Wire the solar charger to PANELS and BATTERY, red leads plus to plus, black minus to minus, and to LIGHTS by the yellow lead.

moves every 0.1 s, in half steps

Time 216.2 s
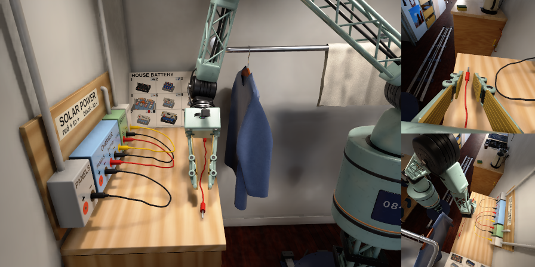C525 R497618419498567426400500503030e538451470

hold
hold
R500510490
R502522480
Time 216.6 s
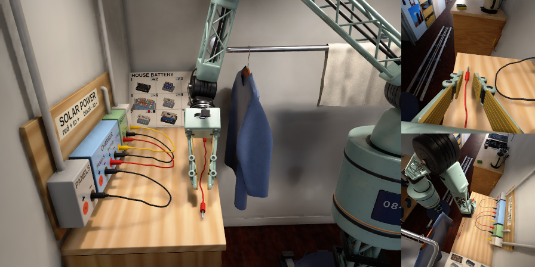C525 R497619418498568426400500503030e538451470

R500538471500502500500
R501544469
R499536475
R499524485
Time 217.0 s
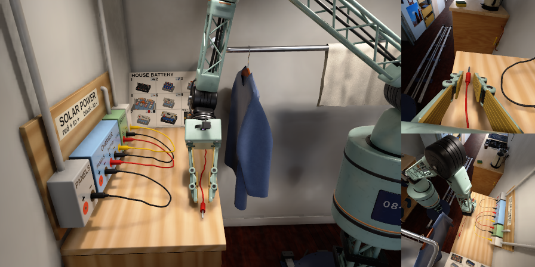C525 R497627412498567426400500503030e532457467

R501510494
hold
R500502500
R500500502502500500469
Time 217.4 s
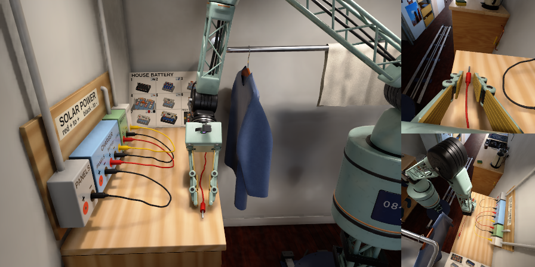C525 R498628412497568426400500503030e531458467

hold
hold
hold
hold
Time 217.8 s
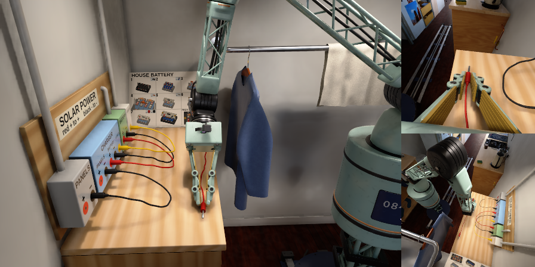C525 R497628412497568427400500503015e532457466

hold
hold
hold
R500480500
R498458498500502500500
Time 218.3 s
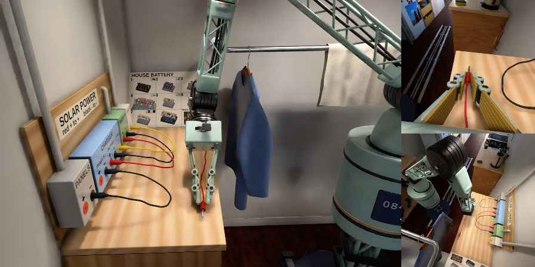C525 R497626412497568427400500504014e532456466

R491428494500510500500
R479416485500518500500
R461426473498534500500
R447452464498548500500
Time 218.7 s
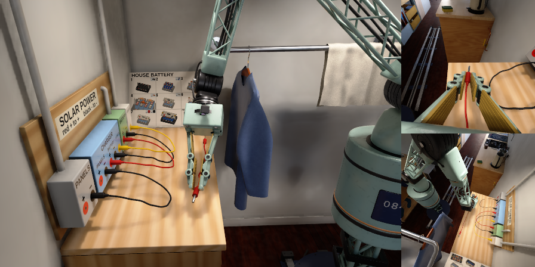C525 R492611408484569429402500522014e543443461

R441476462498554502500
R446486468498552502500
R447490470500550502500
R448492468500550502500
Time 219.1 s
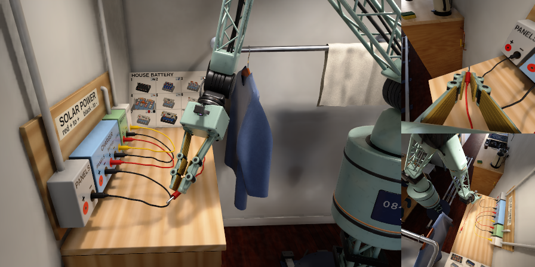C525 R480608401461568438416501554014e547438451

R450492468502548502500
R451492471502548502500
R451494471502548502500
R454494469502548502500
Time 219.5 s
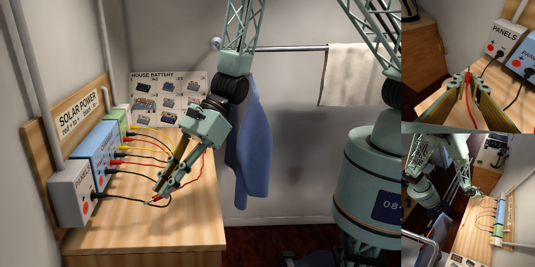C525 R470606394442568454438501579014e549435436

R455494472503546503500
R455492472504544501500
R455492472502542500500
R457494474502542500500
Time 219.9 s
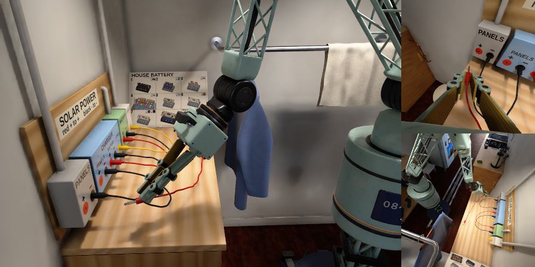C525 R461604388432568473464501593014e552433419

R458494476503540503500
R457496474503540503500
R454500476502538500500
R452502475502536500500
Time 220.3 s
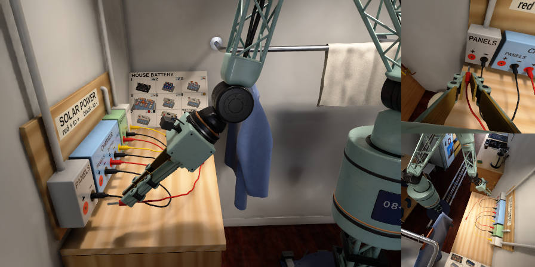C525 R451603383427568492490501599014e554435405

R455508482502526502500
R459514491502514502500
R470514497
hold
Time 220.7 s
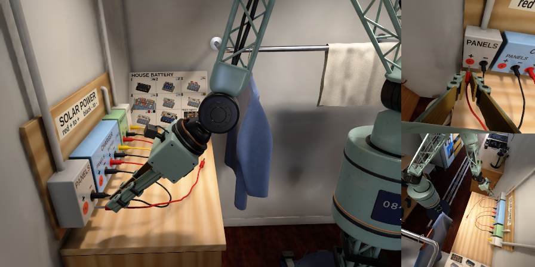C525 R444605381426568499499500600014e551439398

hold
hold
hold
hold
R487502503
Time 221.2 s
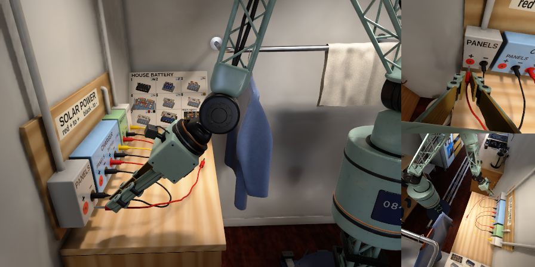C525 R444605381426567499499500600014e551440398

R474504505500500498500
R469504503
R473500500
R478498499
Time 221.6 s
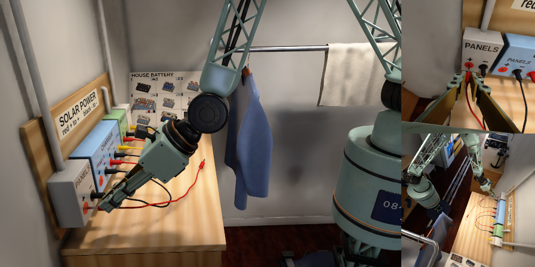C525 R439606382427568499499500600014e549441399

R478500499
R478500499
R480500500500500502500
R478498499501500504500
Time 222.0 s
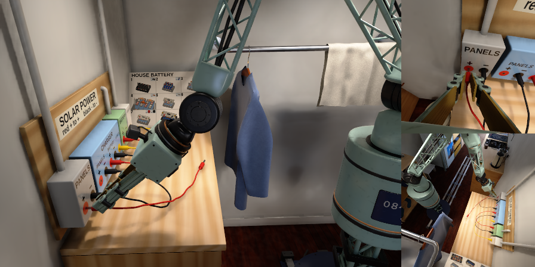C525 R435606382427569499499500600014e547442400

R476500499501500506500
R473498500
R469500499
R473500500
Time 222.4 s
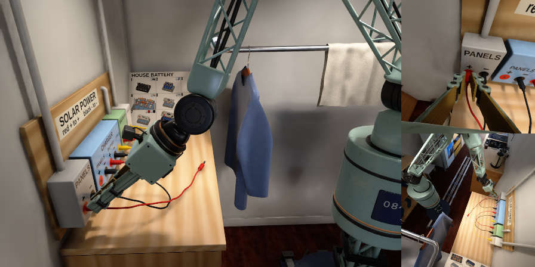C525 R432605382426568499499499600014e546444400

R477500501
hold
hold
R480500500
R482500500
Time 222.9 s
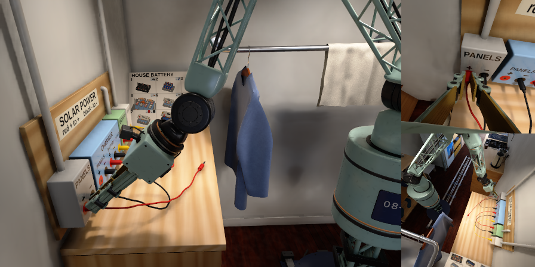C525 R431605382427568499499500600014e546444400

R490500500499500504500
R498502502500500502516
R500502502
hold
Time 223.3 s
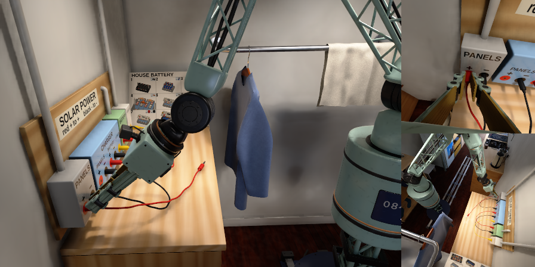C525 R431605382427568499499500600017e546444400

hold
hold
hold
R502498498
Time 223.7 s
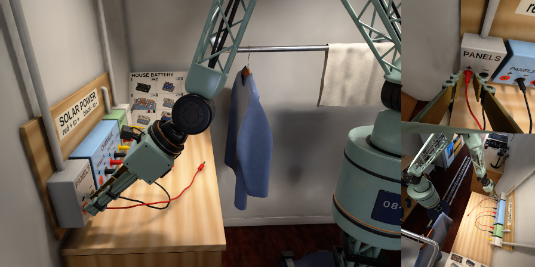C525 R431606382427568499499500600030e546444400

R515488499
R530476503500502500500
R551468519500514500500
R562470536500528500500
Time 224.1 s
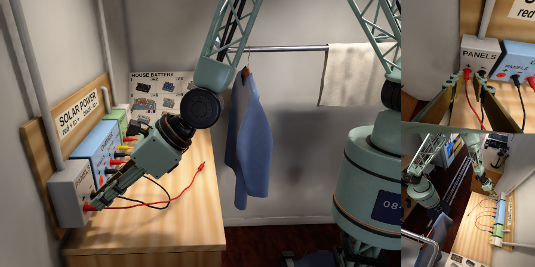C525 R437602383426568502502500600030e550439400

R561480550500540498500
R555492559502548498500
R551500565502552498500
R553502567502556498500
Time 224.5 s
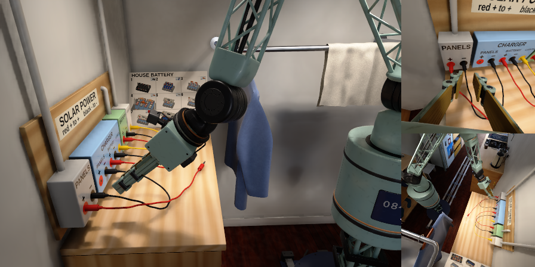C525 R449599395430568522531501595030e556435396

R554504571502560498500
R552506571505560497500
R552506571505560497500
R554504573504560499500
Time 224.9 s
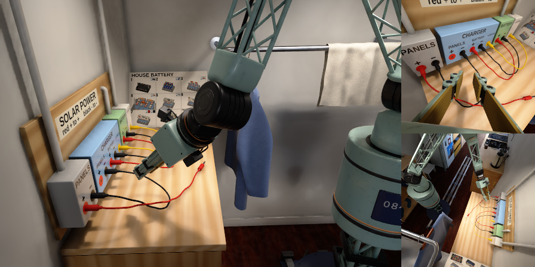C525 R459599409444568548566501575030e557437392

R552504571502560498500
R552504569502560498500
R552506569502560498500
R554506571504560499500
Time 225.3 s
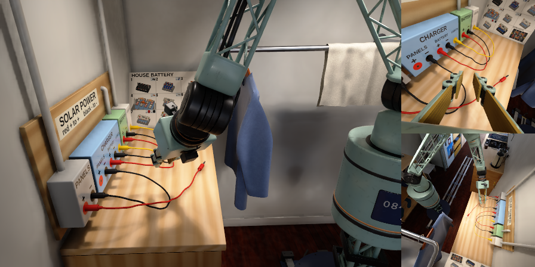C525 R470600424467568565590501543030e553440392

R552504571502558498500
R552504571502558498500
R552508571503558497500
R552512569503558497500
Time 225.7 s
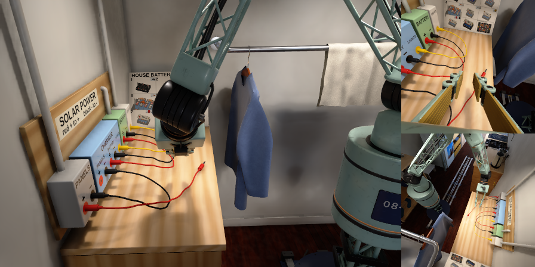C525 R481600438496568573600501505030e546445398

R552522569500558498500
R552534571500556498500
R539554558502542498500
R521568535502524498500
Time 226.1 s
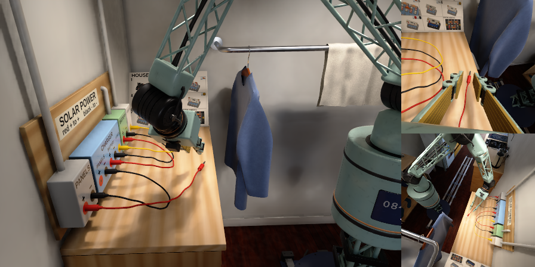C525 R490607452523568570595500469030e536452408

R511566517
R504554509
R503530505
hold
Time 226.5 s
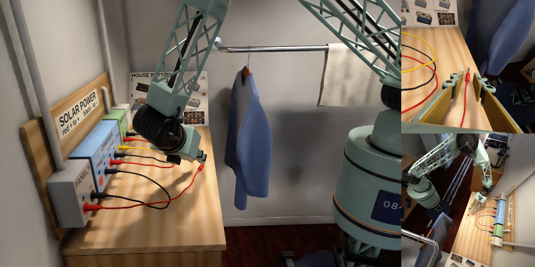C525 R492618455526567570594500465030e529461409

R500502500
hold
hold
R501506504
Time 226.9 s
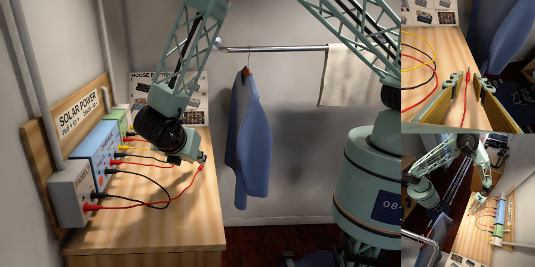C525 R492619455526567569594500465030e529460409

R504518511498502502500
R508536520
R510548527
R511546523
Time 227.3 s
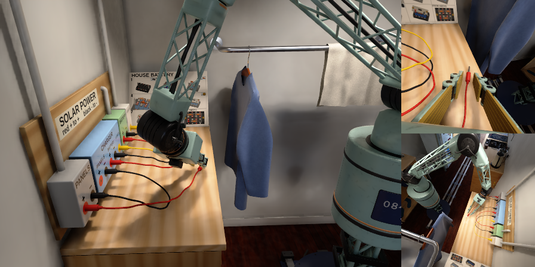C525 R493625458526568569593500464030e526464411

R507534516500500500469
R505516507
hold
hold
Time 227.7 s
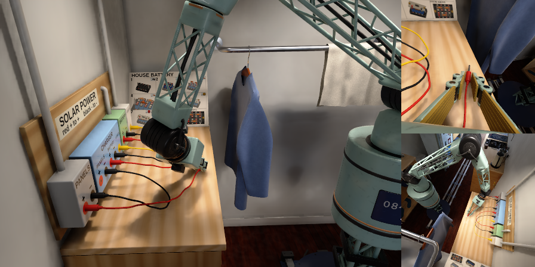C525 R494629460526568569593500464015e524467412

hold
hold
R500502502
R500490502
R500470502
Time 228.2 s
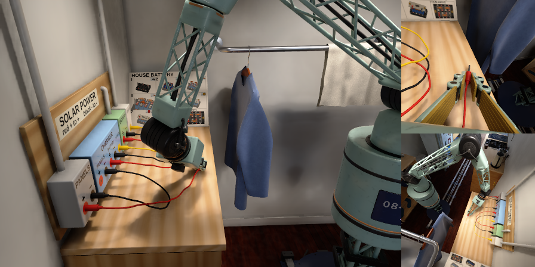C525 R494628461526568569593500464014e525466412

R495440495498494502500
R487418485500484500500
R475422472500470500500
R462446461502454500500
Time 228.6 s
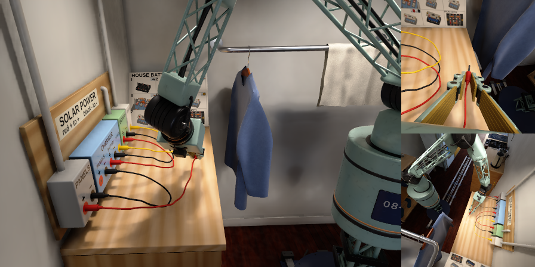C525 R491613457515569571598500479014e534454411

R455470453504444499500
R454482449504442501500
R454488449502440500500
R454490449498440502500
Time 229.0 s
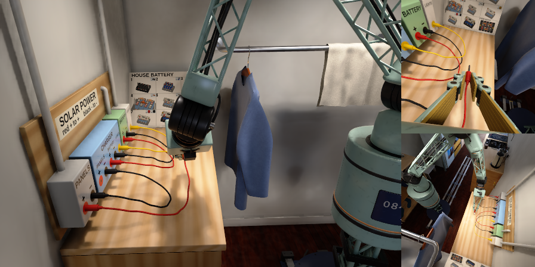C525 R481609447485567572598499520014e542447401

R452490448498440502500
R452492448498440502500
R454492449498440502500
R456492449498442502500
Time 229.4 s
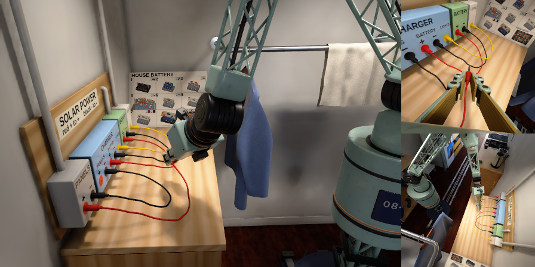C525 R471608436457567560581500558014e548441399

R454490449498442502500
R453492451498442500500
R457492452498442500500
R457492454498442502500
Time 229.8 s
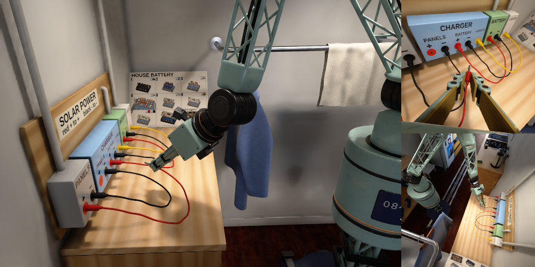C525 R462606426437567539552499585014e551437403

R458492456496444501500
R457494456496446501500
R458496458496448499500
R454498457498450502500
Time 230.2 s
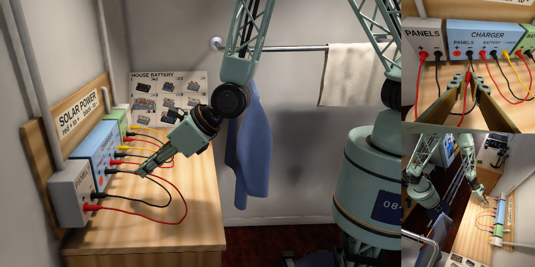C525 R454604416428568514518499598014e551435411

R449500460498452502500
R450508475496466501500
R457514491496482499500
R471510500
